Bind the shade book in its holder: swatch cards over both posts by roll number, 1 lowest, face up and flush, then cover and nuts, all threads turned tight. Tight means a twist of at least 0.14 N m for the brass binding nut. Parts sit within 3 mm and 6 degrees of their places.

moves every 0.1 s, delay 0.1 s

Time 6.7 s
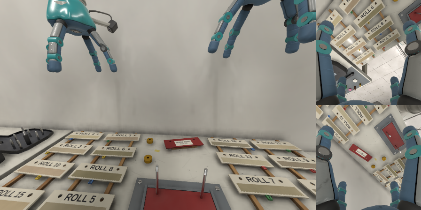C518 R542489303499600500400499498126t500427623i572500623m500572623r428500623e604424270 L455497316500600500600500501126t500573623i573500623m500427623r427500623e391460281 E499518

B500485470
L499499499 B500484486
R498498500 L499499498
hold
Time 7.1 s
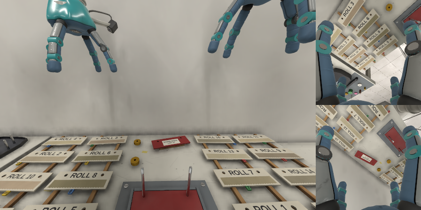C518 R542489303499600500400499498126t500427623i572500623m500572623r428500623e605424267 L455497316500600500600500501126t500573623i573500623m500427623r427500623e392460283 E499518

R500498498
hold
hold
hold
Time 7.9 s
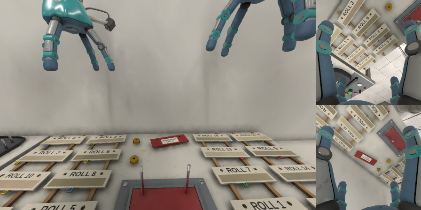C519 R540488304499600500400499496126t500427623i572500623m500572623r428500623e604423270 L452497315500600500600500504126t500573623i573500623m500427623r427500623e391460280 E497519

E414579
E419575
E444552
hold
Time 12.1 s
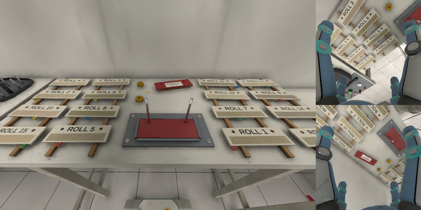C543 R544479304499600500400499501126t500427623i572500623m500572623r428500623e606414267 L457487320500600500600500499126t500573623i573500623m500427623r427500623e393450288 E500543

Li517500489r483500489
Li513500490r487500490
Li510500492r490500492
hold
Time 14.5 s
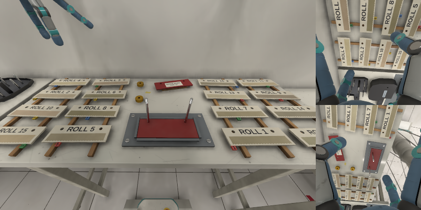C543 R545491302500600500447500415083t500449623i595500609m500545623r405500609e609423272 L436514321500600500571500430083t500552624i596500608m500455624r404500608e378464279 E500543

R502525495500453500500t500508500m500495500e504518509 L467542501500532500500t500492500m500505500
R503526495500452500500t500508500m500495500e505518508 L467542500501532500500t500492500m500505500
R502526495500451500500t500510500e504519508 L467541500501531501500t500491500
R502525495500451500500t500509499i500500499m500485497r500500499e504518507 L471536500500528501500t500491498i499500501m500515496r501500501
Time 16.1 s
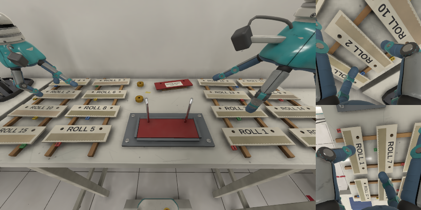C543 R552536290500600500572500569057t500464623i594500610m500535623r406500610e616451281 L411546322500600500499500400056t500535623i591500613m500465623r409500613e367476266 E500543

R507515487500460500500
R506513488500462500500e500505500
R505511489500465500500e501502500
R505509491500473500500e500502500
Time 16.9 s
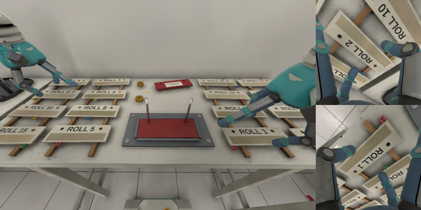C543 R556546283500600500499500600057t500464623i594500610m500535623r406500610e618455280 L411546322500600500499500400056t500535623i590500614m500465623r410500614e367476266 E500543

hold
hold
hold
hold
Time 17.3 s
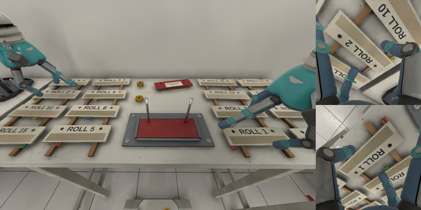C543 R556546282500600500499500600057t500464623i594500610m500535623r406500610e618456280 L411546322500600500499500400056t500535623i590500614m500465623r410500614e367476266 E500543

R500498499
hold
hold
hold
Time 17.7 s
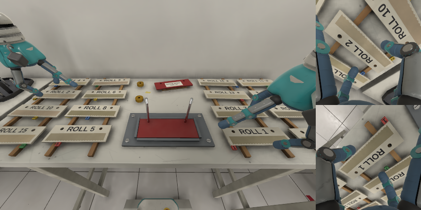C543 R556546282500600500500500600057t500464623i594500610m500535623r406500610e618456280 L411546322500600500499500400056t500535623i590500614m500465623r410500614e367476266 E500543

R502503500
R503508500
R503513500
R502516500
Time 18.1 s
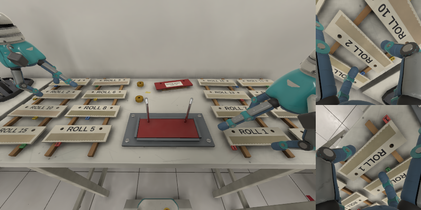C543 R557548282500600500500500600057t500464623i594500610m500535623r406500610e619457280 L411546322500600500499500400056t500535623i590500614m500465623r410500614e367476266 E500543

R501514500
R500510499t500503500i502500498m500496500r498500498
Rt500511500m500490500
R500500498t500503500i501500499m500494499r499500499
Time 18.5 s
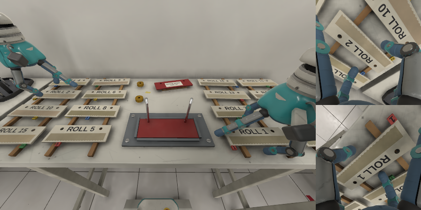C543 R557554282500600500500500600056t500465623i594500610m500534623r406500610e618462281 L411546322500600500499500400056t500535623i590500614m500465623r410500614e367476266 E500543

Rt500501500i502500498m500498500r498500498
R500498499t500501500m500498500
R500490499t500506499i501500499m500493498r499500499
R499480500t500507498i498500501m500491497r502500501
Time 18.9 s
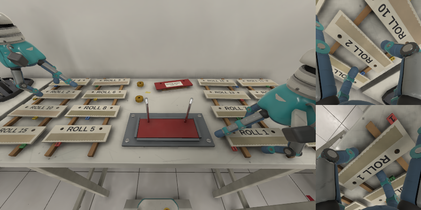C543 R557554282500600500500500600044t500471623i594500611m500528623r406500611e618462281 L411546322500600500499500400056t500535623i590500614m500465623r410500614e367476266 E500543

R495467499t500506498i496500503m500491497r504500503
R490456499i496500503r504500503
R482451499m500492498e491467501
R474453498i499500500r501500500e481468507
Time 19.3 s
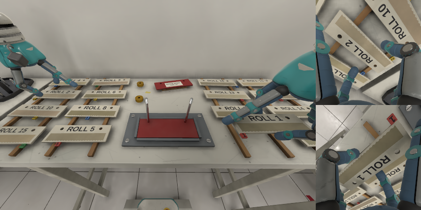C543 R554539282500600500500500600042t500472623i587500616m500527623r413500616e619453279 L411546322500600500499500400056t500535623i590500614m500465623r410500614e367476267 E500543

R462467497e467480518
R452483497e454493527
R446494498500501500500e445500529
R444497498
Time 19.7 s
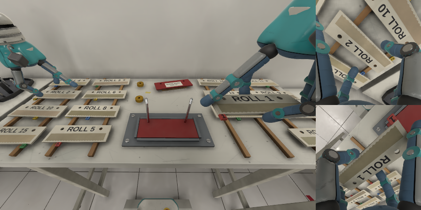C543 R536527281500600500500500600042t500472623i583500619m500527623r417500619e605444286 L411546322500600500499500400056t500535623i590500614m500465623r410500614e367476266 E500543

R444499496
R447500496
R453501497
R461503498
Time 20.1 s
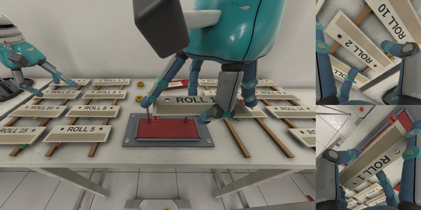C543 R513528280500600500500500600042t500472623i583500619m500527623r417500619e580447295 L411547322500600500499500400056t500535623i590500614m500465623r410500614e367476266 E500543

R473505498
R484506498e482504501
R493504499
hold
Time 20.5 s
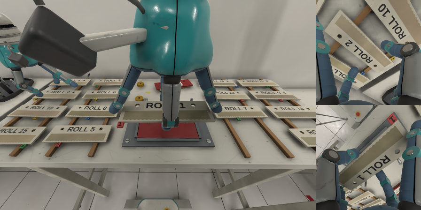C543 R502530280500600500500500600042t500472623i583500619m500527623r417500619e567450297 L411547322500600500499500400056t500535623i590500614m500465623r410500614e367476266 E500543

hold
hold
R503499507
R506500516
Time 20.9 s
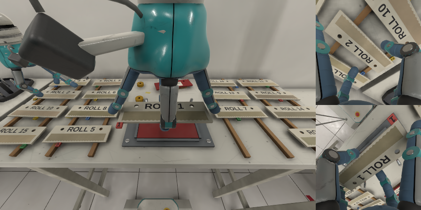C543 R502531280500600500500500600042t500472623i583500619m500527623r417500619e567450297 L411547322500600500499500400056t500535623i590500614m500465623r410500614e367476266 E500543

R507501519500501500500
R507501519499501499500
R505502513
R503503507
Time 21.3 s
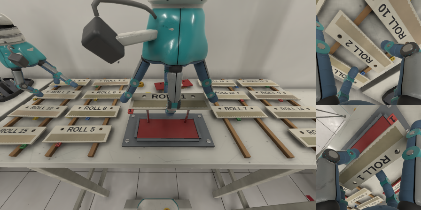C543 R505531289500600499501501600042t500472623i583500619m500527623r417500619e571451297 L411547322500600500499500400056t500535623i590500614m500465623r410500614e367476266 E500543

R501503503
R500503500
R500502499
R500502499
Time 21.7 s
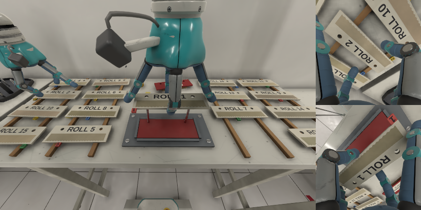C543 R505533290501600499501501600042t500472623i583500619m500527623r417500619e571452297 L411547322500600500499500400056t500535623i590500614m500465623r410500614e367476266 E500543

hold
hold
hold
R499505499501500500500 L502503501500501500500
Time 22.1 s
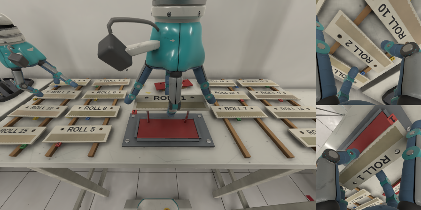C543 R505534290501600499501501600042t500472623i583500619m500527623r417500619e571453297 L411547322500600500499500400056t500535623i590500614m500465623r410500614e367476266 E500543

R499513499 L504507502
R499521499 L505512503500501500500
R500525499 L504514502501502500500
R500525498500501500500 L502513500
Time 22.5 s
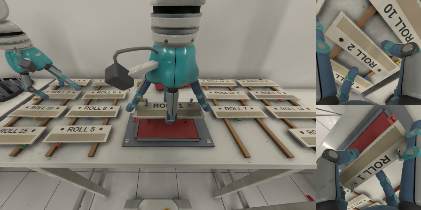C543 R505541290501600500501500600042t500472623i583500619m500527623r417500619e570456298 L413551323500600500497500400056t500535623i590500614m500465623r410500614e369478268 E500543

R500524499 L500509500t500496500i506500495m500504500r494500495
R500519499 L500504499t500492500m500508500
R500513499 Lt500496499i505500496m500506499r495500496
R500506499 Lt500497500i503500497m500502500r497500497
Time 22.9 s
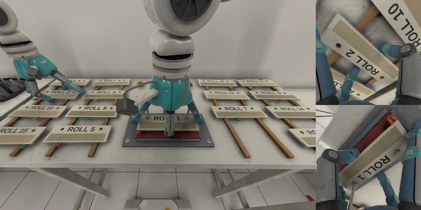C543 R505550290501600500502500600042t500472623i583500619m500527623r417500619e568464298 L413555324500600501496501400049t500531623i593500611m500468623r407500611e369481268 E500543

Rt500504499i503500498m500494498r497500498 L500497499t500495500m500504500
Rt500501500i501500499m500498500r499500499 L500490499t500496500
R500497499t500499500i501500500m500501500r499500500 L503482498t500499500m500501500
R500490499t500498500m500502500 L513476493t500497499i502500499m500507498r498500499
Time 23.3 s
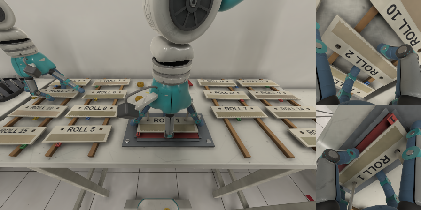C543 R505552290501600500502500600042t500472623i582500619m500528623r418500619e568465298 L413553323500600501496501400043t500528623i594500611m500471623r406500611e369480268 E500543

R500482500t500497500i501500499m500503500r499500499 L526473488t500495498i499500501m500509497r501500501
R500470500t500496500m500504500e504478499 L536475484t500493498i496500503m500510497r504500503e503496505
R501459500t500496500i507500495m500505500r493500495e506471498 L543478482i495500504r505500504e511496514
R506455500500499500500t500497500i510500493m500504500r490500493e512469496 L545480480499499500500i495500504r505500504
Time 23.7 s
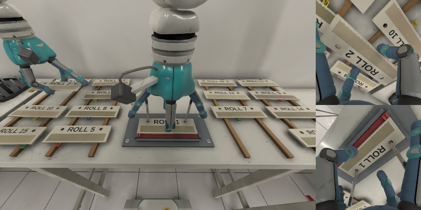C543 R505543290501600500502500600050t500467623i582500619m500531623r418500619e569460298 L425542318500600501496501400042t500527623i591500613m500472623r409500613e370477270 E500543

R514457502i510500493m500503500r490500493 L546480480i495500504r505500504
R529469505i508500494r492500494 L546480480i497500502r503500502
R542485508i505500496r495500496 L545480480
R550495510i503500497r497500497 L546481480500499499500
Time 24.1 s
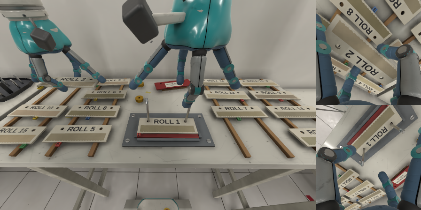C543 R514527292500600500501500600056t500465623i594500611m500535623r406500611e578448296 L445534309500600500497500400042t500527623i586500617m500472623r414500617e378475278 E500543

R551498510 L546483480
R549499509500499500500 L546486479
R549500509i503500497r497500497e544497479 L547490478
R549506510i503500497r497500497e540500478 L548495478500499500500
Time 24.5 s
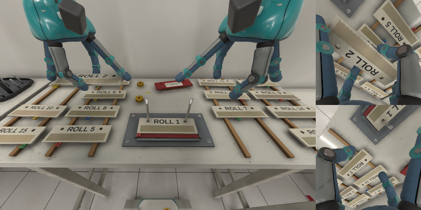C543 R536527296500600500501500600056t500465623i593500611m500535623r407500611e600447289 L465528300500600501498501400042t500527623i583500619m500472623r417500619e391475288 E500543

R546513509e536506479 L548498479
R542522508e528511483 L548499479
R535528507 L548498479
R527529505 L546499479
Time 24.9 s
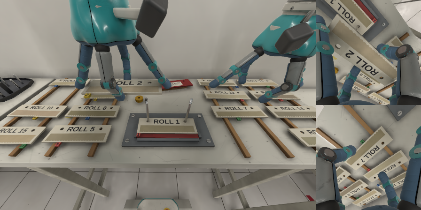C543 R555535300500600500500500600056t500465623i593500611m500535623r407500611e616448280 L486527291500600501499501400042t500527623i583500619m500472623r417500619e411477295 E500543

R520526504500499500500 L545500479500499500500
R515519502 L540501482
R509512501 L532503485
R504505500 L521505490500500499500
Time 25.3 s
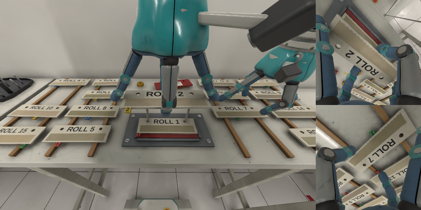C543 R564545302500600499500501600056t500465623i593500611m500535623r407500611e620455277 L504528283499600501500501400042t500527623i583500619m500472623r417500619e431478298 E500543

L512506493
L505503497
hold
hold
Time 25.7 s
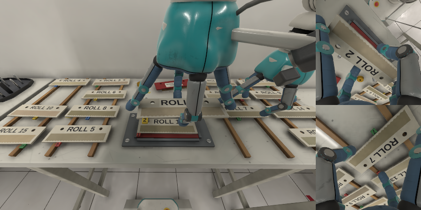C543 R565546302500600500500500600056t500465623i593500611m500535623r407500611e621456277 L509530281500600500500500400042t500527623i583500619m500472623r417500619e438480297 E500543

L500499499
L500499500
L497499505
L493500512499501500500
L492501515
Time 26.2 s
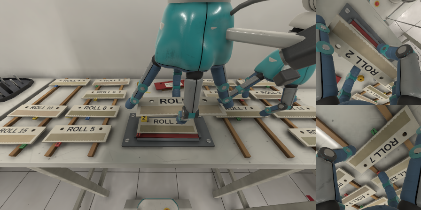C543 R564546302500600500500500600056t500465623i593500611m500535623r407500611e621456277 L508530283500600500499500400042t500527623i583500619m500472623r417500619e437480297 E500543

L492501515500501501500
L494502510500501501500
L497503505
L499503502
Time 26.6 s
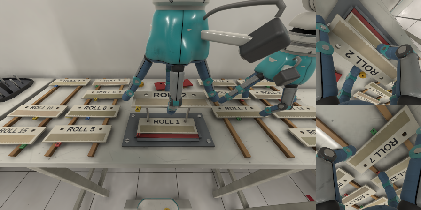C543 R564546302500600500500500600056t500465623i593500611m500535623r407500611e621456277 L505532288499600499498499400042t500527623i584500618m500472623r416500618e434480297 E500543

L500503500
L500502499
L500502499
hold
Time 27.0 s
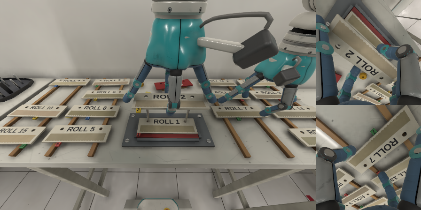C543 R564546302500600500500500600056t500465623i593500611m500535623r407500611e621456277 L505533289499600499498499400042t500527623i584500618m500472623r416500618e433480297 E500543

hold
hold
L499505498
L499513498501501500500
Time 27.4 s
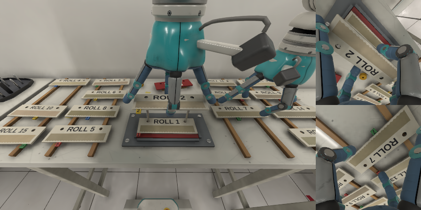C543 R564546302500600500500500600056t500465623i593500611m500535623r407500611e621456277 L505534289499600499498499400042t500527623i584500618m500472623r416500618e433481297 E500543

L500520498
L500524499
L500526499
L500524499
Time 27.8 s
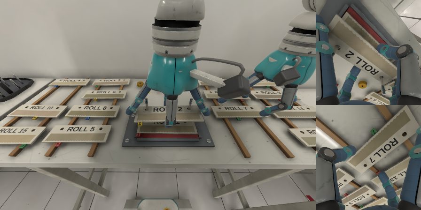C543 R564546302500600500500500600056t500465623i593500611m500535623r407500611e621456277 L505542289499600500497500400042t500527623i584500618m500472623r416500618e433485296 E500543

L500518499
L500512500
L500506500
Lt500495498i502500499m500507498r498500499
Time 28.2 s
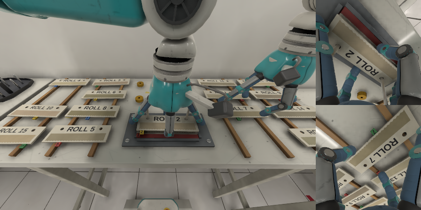C543 R564546302500600500500500600056t500465623i593500611m500535623r407500611e621456277 L505551289499600500497500400042t500527623i584500618m500472623r416500618e433489295 E500543

Lt500498499i501500500m500502499r499500500
L500496499t500501500m500499500
L500489499t500502500m500498500r501500500
L500480499500499500500t500503500m500497500
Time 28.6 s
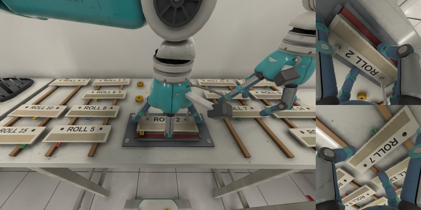C543 R564546302500600500500500600056t500465623i593500611m500535623r407500611e621456277 L505551289499600500497500400044t500528623i584500618m500471623r416500618e433490295 E500543

L500467499t500504500i501500500m500496500
L499456501500499500500t500495500i513500490m500504500r485500489
L492454507500499500500t500489500m500512500e491479505
L484459515500499500500t500496499i509500492m500505499r487500490
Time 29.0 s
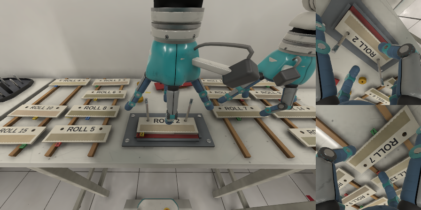C543 R564546302500600500500500600056t500465623i593500611m500535623r407500611e621456277 L505536289500600500499500400044t500528623i589500614m500470623r413500616e433483297 E500543

L473475525500499500500t500497500i504500496m500502500
L465490534500499500500t500499500m500501500
L461501537500498500500t500494499i500500501m500507499r500500499
L461506537t500497500i501500499m500503500r499500499
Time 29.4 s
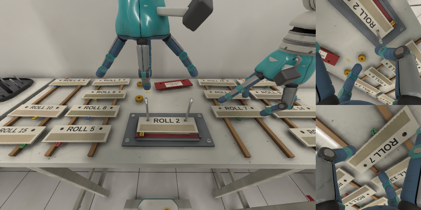C543 R564546302500600500500500600056t500465623i593500611m500535623r407500611e621455277 L492527302500600500500500400034t500523623i595500609m500476623r405500609e422476298 E500543

L462511536500499500500t500498500m500502500
L463515535t500496499i498500502m500506498r499500499
L463519535501499500500t500499500i501500500m500501500r498500498
L463520535t500496498i498500502m500506498r499500499
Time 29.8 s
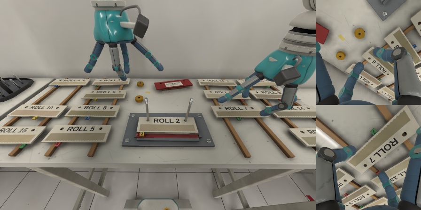C543 R564546302500600500500500600056t500465623i593500611m500535623r407500611e621455277 L476533318500600500502500400024t500518622i595500609m500481622r406500611e408477295 E500543

L464519534500499500500t500502501i501500499m500499501r497500497
L466518532500498500500
L469516529
L474514524
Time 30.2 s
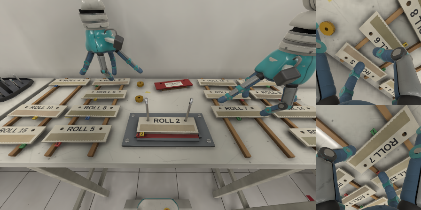C543 R564546302500600500500500600056t500465623i593500611m500535623r407500611e621455277 L460542333501600500504500400024t500519623i594500610m500481622r406500611e401480292 E500543

L481509518501499501500
L488505511
L495502504
L498500501
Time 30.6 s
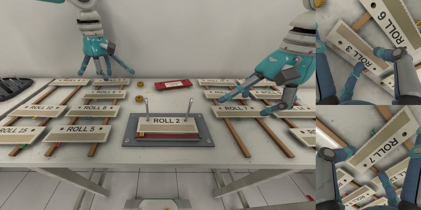C543 R564546302500600500500500600056t500465623i593500611m500535623r407500611e621455277 L453546340500600500505500400025t500520623i594500610m500481623r406500611e400482291 E500543

hold
hold
L502505498
L502512497
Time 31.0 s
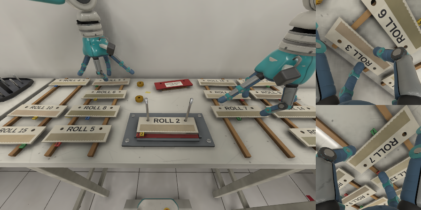C543 R564546302500600500500500600056t500465623i593500611m500535623r407500611e621455277 L453546340500600500505500400025t500520623i594500610m500481623r406500611e400482291 E500543

L501514497
L501511497
L501506496
L500502494
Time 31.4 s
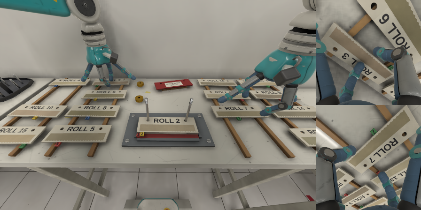C543 R564546302500600500500500600056t500465623i593500611m500535623r407500611e621455277 L454552339500600501505501400025t500520623i594500610m500481622r406500611e401485291 E500543

L500502491m500499501
L499502489
L499501490m500500501
L499500493
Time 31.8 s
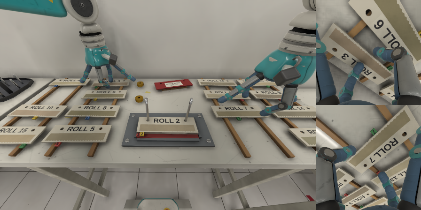C543 R564546302500600500500500600056t500465623i593500611m500535623r407500611e621455277 L454552337500600501505501400026t500520623i594500610m500480623r406500611e399485290 E500543

L499497496
L499494498t500505500m500496501
L500492504t500513500m500487500
L500491508m500488500
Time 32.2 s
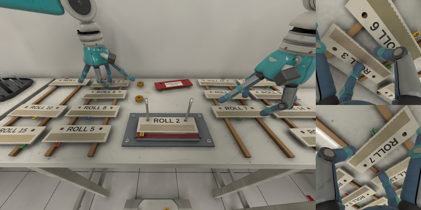C543 R564546302500600500500500600056t500465623i593500611m500535623r407500611e621455277 L453550336500600500505500400032t500523623i595500610m500478624r406500611e398484290 E500543

L500492510
L499493509
L499496505
hold
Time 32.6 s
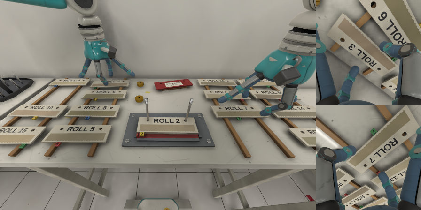C543 R564546302500600500500500600056t500465623i593500611m500535623r407500611e621455277 L453548340500600500505500400051t500532623i595500610m500468624r406500611e400483291 E500543

hold
hold
L500502499
L500506500500501500500
L500509500
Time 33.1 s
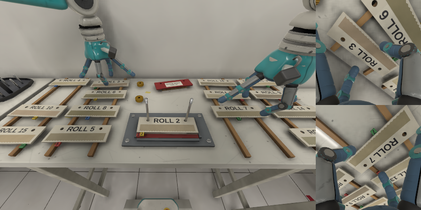C543 R564546302500600500500500600056t500465623i593500611m500535623r407500611e621455277 L453549340500600500505500400052t500533623i595500610m500467624r406500611e401483291 E500543

L501510499
L500509499
L500506499t500495500m500505500
L500503499m500506500
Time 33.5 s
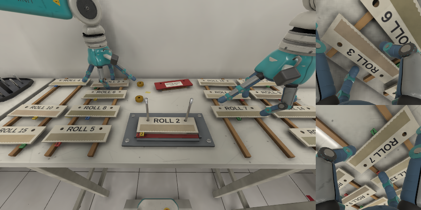C543 R564546302500600500500500600056t500465623i593500611m500535623r407500611e621455277 L453553340500600500504500400052t500532623i595500610m500467624r406500611e402485291 E500543

L500500498t500494500m500506500
Lt500498499m500503499
L500497499t500495498i500500499m500508497r499500499
L500491499t500494498i497500503m500510497r502500502
